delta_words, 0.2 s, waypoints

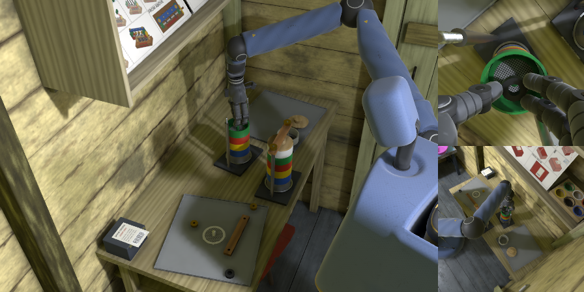R 14 1208 1587, 0 100 0, 30 0 -95, 24, tips 0 -22 176, 15 25 178, -15 24 178. Base. Camera 1432, -3 65 76, 100 5 0

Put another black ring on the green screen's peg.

R down 4 tipaway 0 close 15t500504499i500497499m500497499 B500500500
